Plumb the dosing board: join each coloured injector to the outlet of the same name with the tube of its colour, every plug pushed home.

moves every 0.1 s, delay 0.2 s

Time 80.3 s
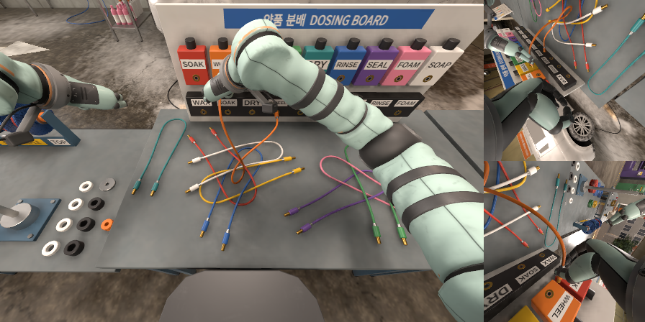C554 R491572350507559580405528488005t514536603i514553593m503554607e571568300 L428566333459559569409473469000t515469590i515453592m505464562e373531246 E500545

R503501511
hold
hold
hold
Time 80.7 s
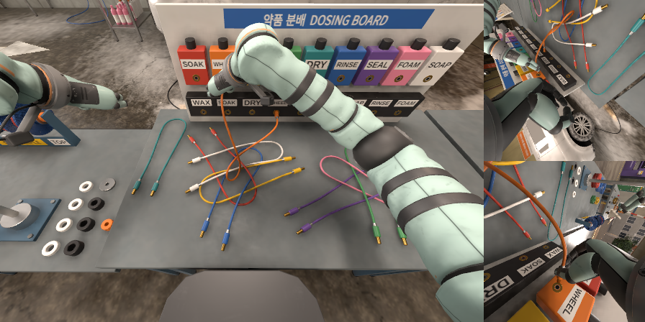C554 R491575360507559580405528488005t514536603i514553593m503554607e569569300 L428566333459559569409473469000t515469590i515453592m505464562e373531246 E500545

hold
hold
R503499500
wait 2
R501498498
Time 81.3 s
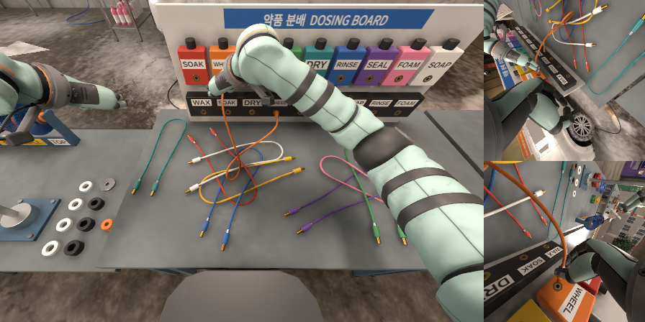C554 R492575360507559581405528488005t514536603i514553593m503554607e570570300 L428566333459559569409473469000t515469590i515453592m505464562e373531246 E500545

Re497504499
hold
hold
R502498502501500501500
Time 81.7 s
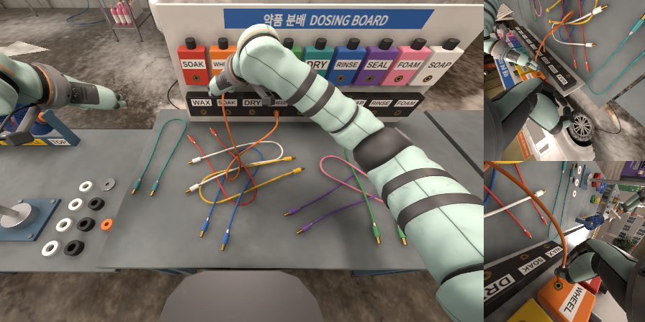C554 R492575360507559581405528488005t514536603i514553593m503554607e569570300 L428566333459559569409473469000t515469590i515453592m505464562e373531246 E500545

R503497505502499501500
R502497505
R501498504
R501498503
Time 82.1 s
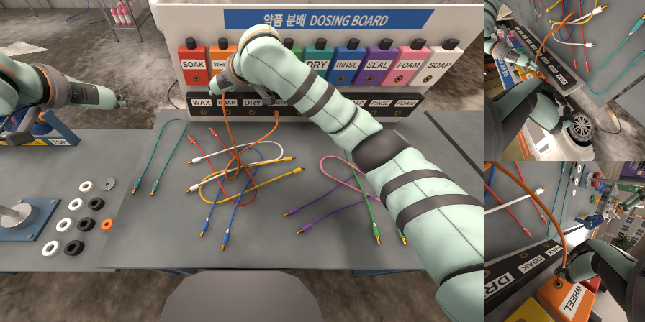C554 R492575362506558581404527488005t514536603i514553593m503554607e569571300 L428566333459559569409473469000t515469590i515453592m505464562e373531246 E500545

R501498503
R501498503
R501498503
hold
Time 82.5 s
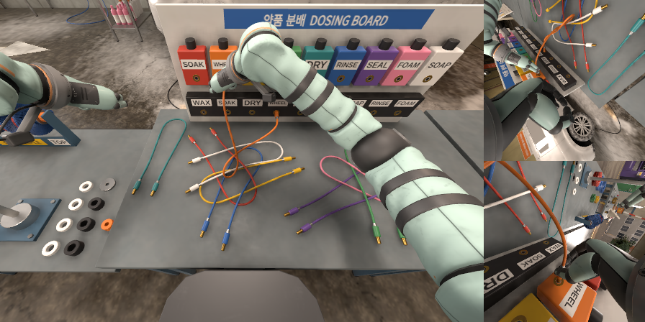C554 R492575364506558582404527488005t514536603i514553593m503554607e569570300 L428566333459559569409473469000t515469590i515453592m505464562e373531246 E500545

R501499501
hold
hold
hold
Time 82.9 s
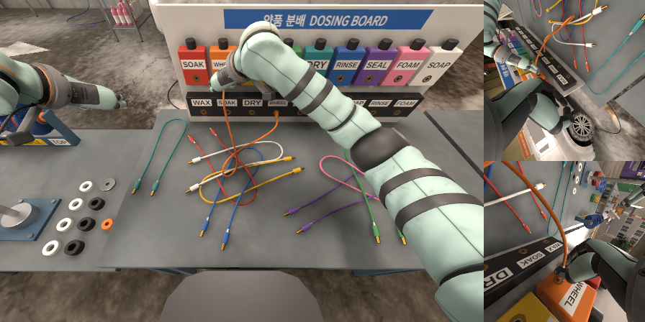C554 R492575365506557582404527488005t515536603i514553593m503554607e568570301 L428566333459559569409473469000t515469590i515453592m505464562e373531246 E500545

R502499503
R502499505
R502500507
R503501508
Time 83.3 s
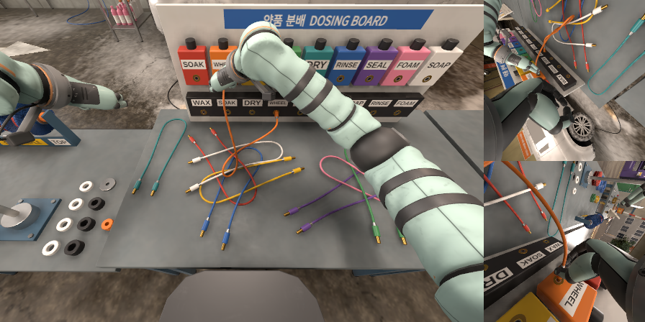C554 R492575365506557582405527488005t515536603i515553593m503553607e568570301 L428566333459559569409473469000t515469590i515453592m505464562e373531246 E500545

R503501509
R504500508
R505500509t501526485
R505502511t499526485
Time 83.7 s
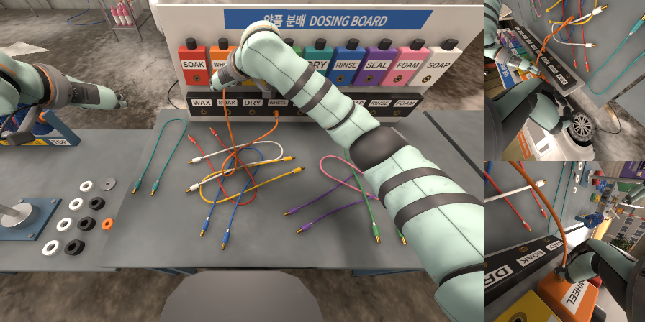C554 R492575367506558582405527487005t517536603i515554592m503553607e568570301 L428566333459559569409473469000t515469590i515453592m505464562e373531247 E500545

R505503513t498526484
R506503514t497526484i501493499
R506503514t496527484
Rt495527484
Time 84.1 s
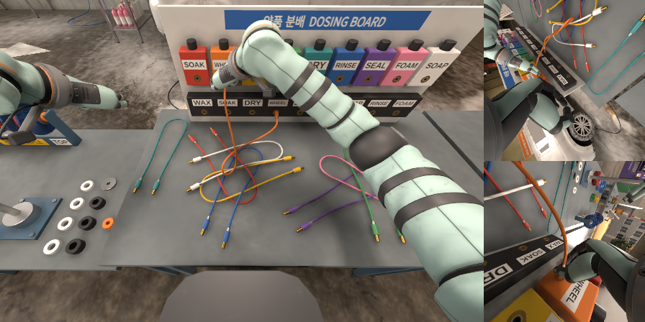C553 R493575369505557582405527487004t518537603i515554591m503553607e568570302 L428566334459559569409473469000t515469590i515453592m505464562e373532249 E500545

hold
hold
R505503510
R504502506
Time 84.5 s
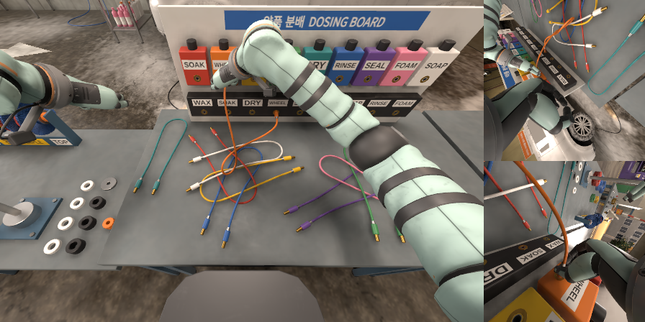C553 R493575370505557582405527487004t517538603i515555591m503554607e568570303 L428566334459559569409473469000t515469590i515453592m505464562e373532249 E500545

R505502506
R505502507
hold
R506502508
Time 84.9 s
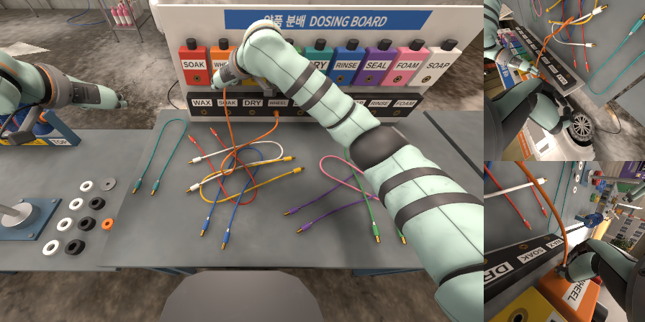C554 R493575369505557582405527487005t516538603i515556592m503555607e568569302 L428566334459559569409473469000t515469590i515453592m505464562e373532248 E500545

hold
R505501508
R504502508
R504502508500501500500
hold
R505503508
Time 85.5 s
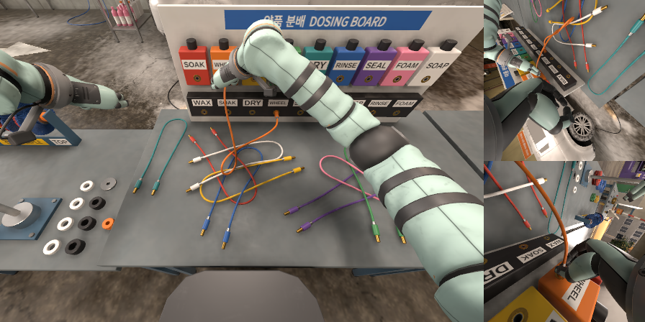C554 R493575370505557582405527487005t516538603i515556592m503555607e568569302 L428566334459559569409473469000t515469590i515453592m505464562e373532248 E500545

hold
R505502508
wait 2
R505502505
R504501502
R503500500
R503500498t500525485
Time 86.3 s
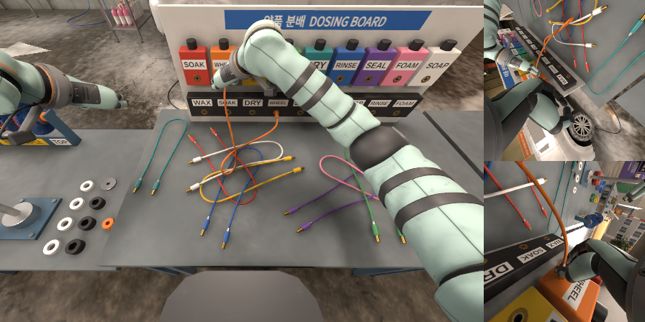C554 R493575370504557582405527487005t516538602i515556592m503555607e568570302 L428566334459559569409473469000t515469590i515453592m505464562e373532248 E500545

R503500497t500525485
Ri501492498
Rt499525484
Rt498526484
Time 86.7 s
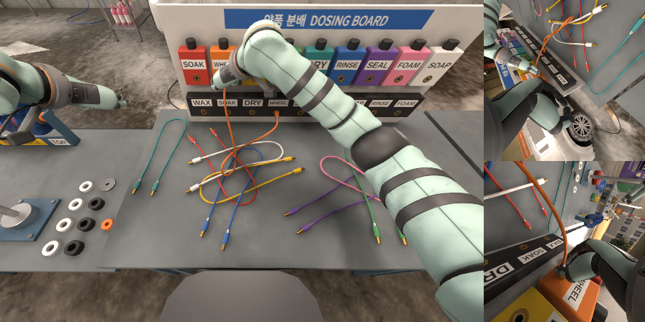C554 R493575368505557582404527487005t516538603i514556593m502556608e569570300 L428566333459559569409473469000t515469590i515453592m505464562e373531246 E500545

Rt495509495i500499500m500499500
Rt493479501
Rt496477501i500499500m500499500
Rt500474501
Rt503483500
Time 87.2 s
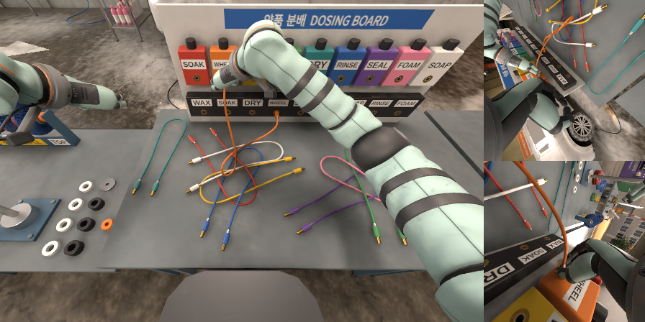C554 R493575368505557582404527488009t513535603i514557593m502557608e569570300 L428566333459559569409473469000t515469590i515453592m505464562e373531246 E500545

Rt502493500
Rt501500501i500499500
Rm501498499
Rt501502500
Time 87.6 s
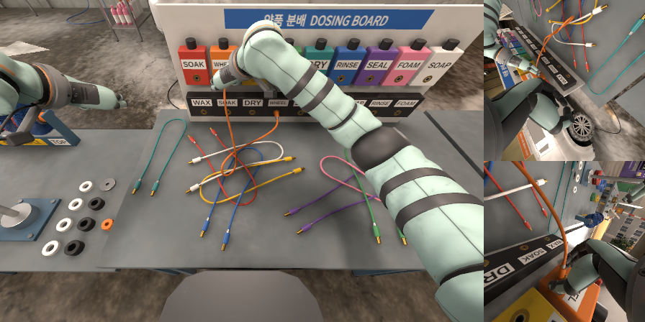C554 R493575368505557582404527488034t513510604i514557593m502557608e569570300 L428566333459559569409473469000t515469590i515453592m505464562e373531246 E500545

Rt501502500
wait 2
R502488493t499490497i500497498m503479479
R502476484t499489494i501497498m503479455
R503471469t499491494m504484458
R505473457499499500500t499498494
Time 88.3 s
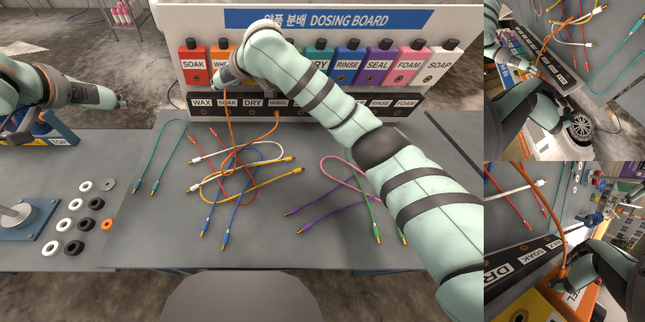C554 R493573366505558582404527487030t514512604i514556593m502553605e569569300 L428566333459559569409473469000t515469590i515453592m505464562e373531246 E500545

R518480456t500503493
R533489461499499500500t500505493
R546496472t500504495
R554500481t500504497e546507482
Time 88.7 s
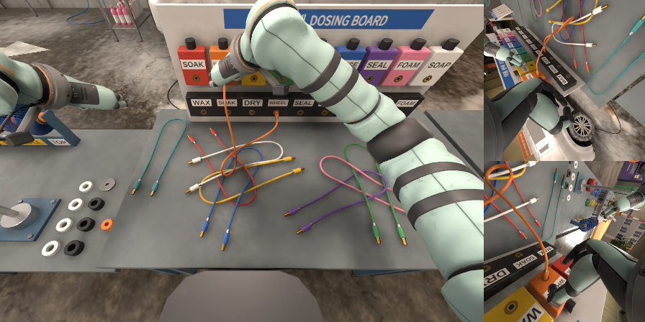C554 R496563351505558582405527487028t513505596i515554592m506537563e576564301 L428566333459559569409473469000t515469590i515453592m505464562e373531246 E500545

R556501486499499500500t500505499e546509478
R556502487499499499500e546507474
R557502488t501506500e545505470
R556501488e543504465
